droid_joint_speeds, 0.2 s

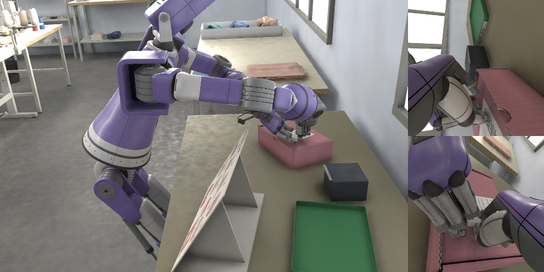R joints 113 20 -114 69 134 -39 -61, 557 17 878, 1 4 -100, 8 100 4, 0, tips 18 61 110, 21 43 64, 6 40 64, -10 38 59. L joints 83 44 -88 117 4 -38 9, 520 25 892, 76 4 -65, -14 99 -10, 20, tips 14 -21 125, 15 -68 126, 6 -44 74, -10 -40 66. Torso joints 439. Base. Camera 246 -1370 1579, -3 90 -43, 100 1 -5

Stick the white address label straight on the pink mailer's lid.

[0.01, 0.02, 0.00, 0.02, 0.00, 0.00, 0.00, 1.00, -0.010, -0.025, 0.015, 0.000, 0.000, 0.000, 0.000, 0.000, 0.000, 0.000, 0.000, 0.000, 0.00, 0.00, 0.00, 0.00, 0.00, -0.01, 0.00, 0.96, -0.002, -0.006, -0.001, 0.000, 0.000, 0.000, 0.000, 0.000, 0.000, 0.000, 0.000, 0.000, 0.000, 0.000, 0.000, 0.00]
